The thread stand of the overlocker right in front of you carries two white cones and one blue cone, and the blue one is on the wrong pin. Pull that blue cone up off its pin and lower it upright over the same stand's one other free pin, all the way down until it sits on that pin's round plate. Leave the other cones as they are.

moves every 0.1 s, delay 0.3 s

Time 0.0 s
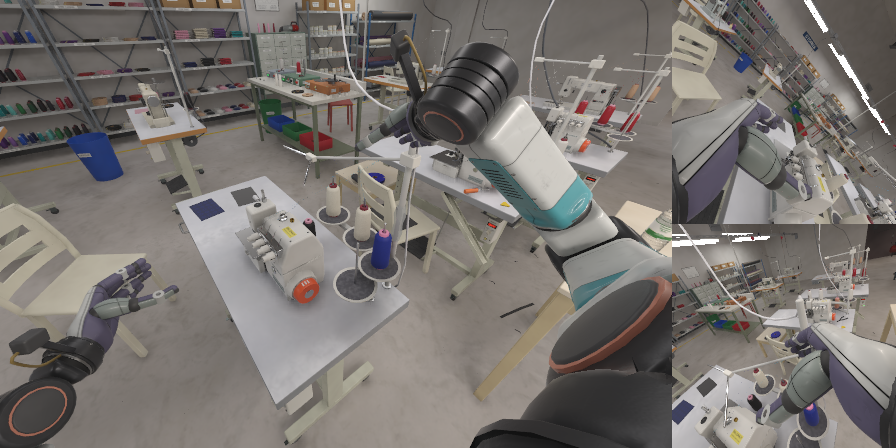C538 R522541370442562554567498574093t515490622i521603619m504605623r487605619l472601598e594566314 L417593331560509579580496440093t515510622i521397619m504395623r487394619l472399598e431611203

hold
R499502499501497498500t500504500i500497501m500496500r500496500l500498501
R496505499502493494500t500505500i500496501m500495500r500495500l500497502
R494509499503490490500i500496501
R493511499504488488500t500509501i500496501
R493513499504487487500t500501500i500502499m500499500l500501500
R493514499504487487500i500501500l500499500
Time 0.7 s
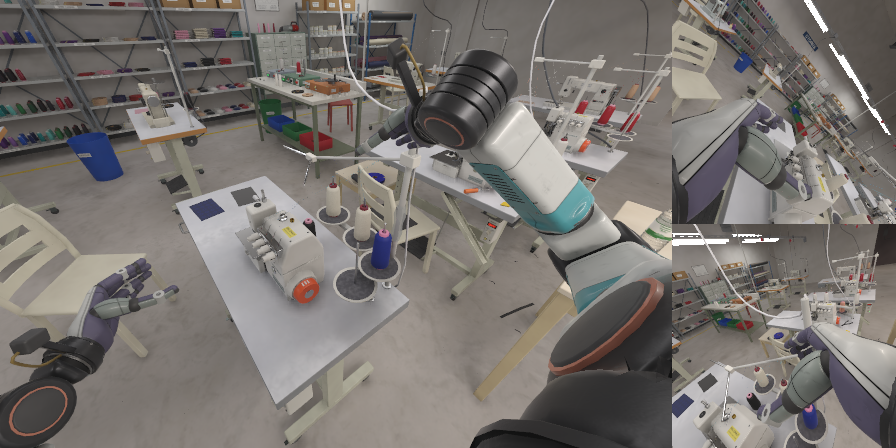C538 R520544370443565550559491580091t515495622i521600620m504601623r488601620l472599600e596567312 L417593331560509579580496440093t515510622i521397619m504395623r487394619l472399598e431611203

R493515499504487488500t500499499i500499501m500498500r500498500l500498501
R494515499504487488500t500498500i500499501m500499500r500499500l500499500
R495515499504486487500r500501500l500499500
R495515499504486487500m500501500r500501500l500501500e509499490
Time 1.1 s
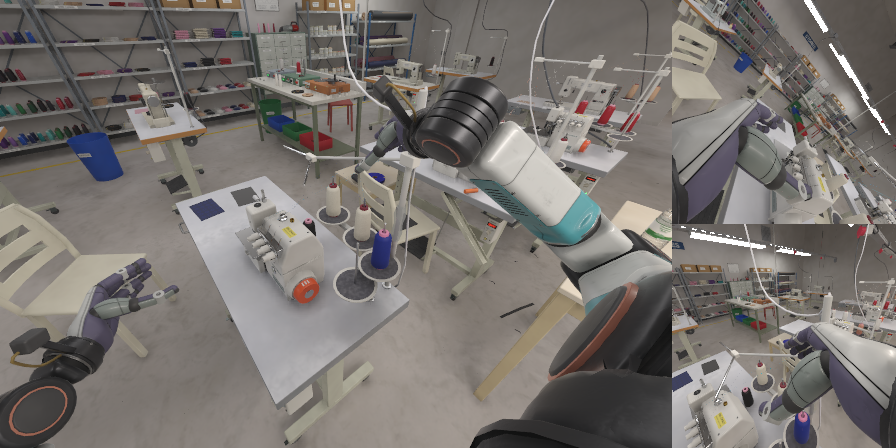C538 R517551369447573543539476589088t515497622i521600620m504600623r488600620l472598600e599569308 L417593331560509579580496440093t515510622i521397619m504395623r487394619l472399598e431611203

R496515499504487488500e509498490
R497516499504487488500e508498490
R498516499504487488500
R499516500504487487500
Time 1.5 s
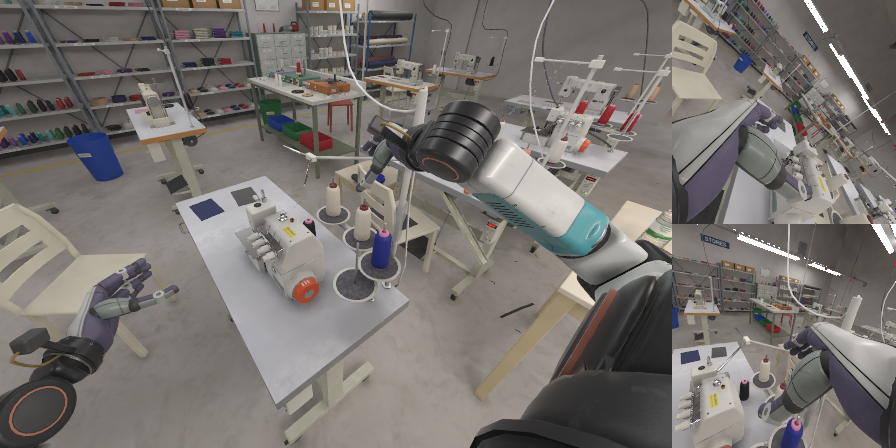C538 R515558369454581537514465593089t515495622i521599621m504600623r488600620l471598600e602568303 L417593331560509579580496440093t515510622i521397619m504395623r487394619l472399598e431611203

R500516500504487487500
R500515499504487488500
R501515499504487488500
R502516499504486487500
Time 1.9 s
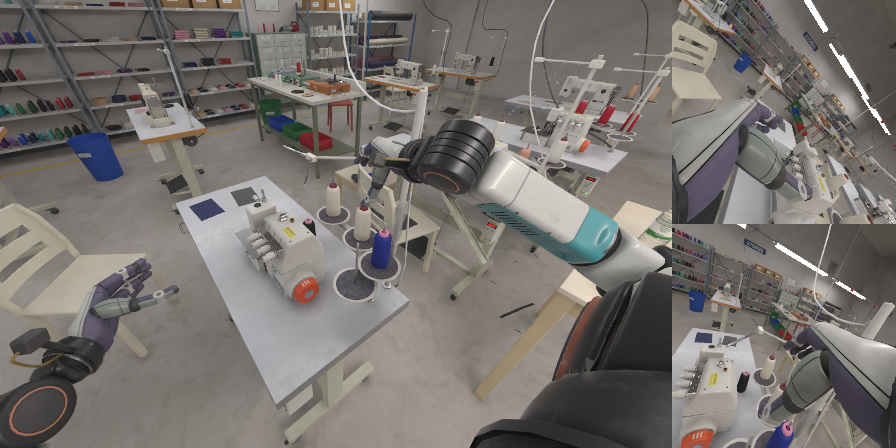C538 R515565369463587534488459591089t515495622i521599621m504600623r488600620l471598600e606567300 L417593331560509579580496440093t515510622i521397619m504395623r487394619l472399598e431611203

R503515499504486487500
R504516500504487488500 L500499500
R505516500504487488500 L500499500
R506515500504487488500
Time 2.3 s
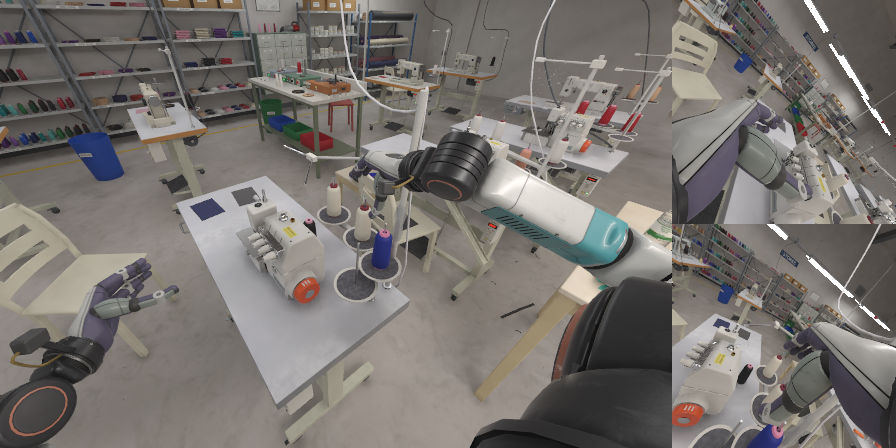C538 R516572368474591533462459583089t515495622i521599621m504600623r488600620l471598600e609564297 L417593331560509579580496440093t515510622i521397619m504395623r487394619l472399598e431611203

R506514500504487487500
R506515500504487487500e507486499 L500500500
R506515500504487487500e507486499
R507514500504487487500e505487500
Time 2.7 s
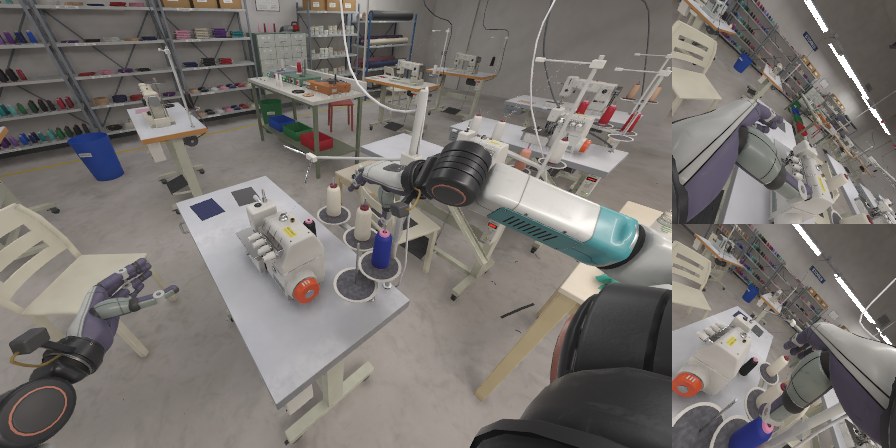C538 R519579369485593534439464571089t515495622i521599621m504600623r488600620l471598600e612561295 L417593331560509579580496440093t515510622i521397619m504395623r487394619l472399598e431611203

R507514500504487488500
R507514500504487488500
R509514500504487487500
R509513500504487487500
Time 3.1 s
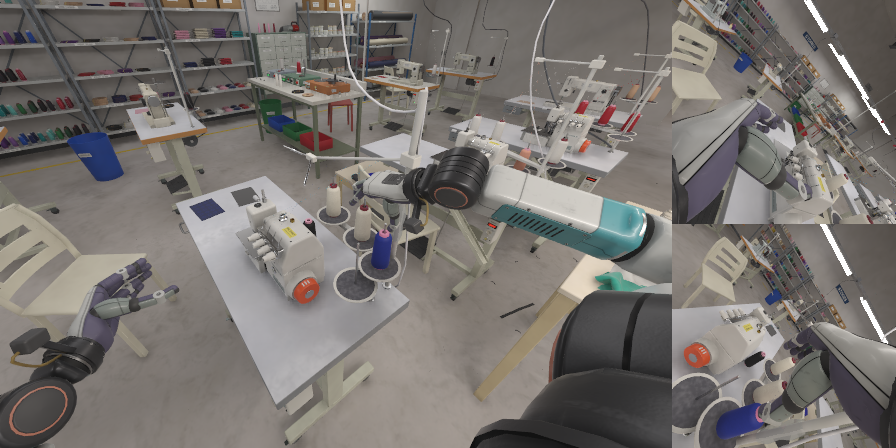C538 R522586369495592538420473554089t515495622i521599621m504600623r488600620l471598600e614555295 L417593331560509579580496440093t515510622i521397619m504395623r487394619l472399598e431611203

R509513500504487487500e501494502
R510513500504486487500e500501500
R509511500504488489500
R506508500503491491500
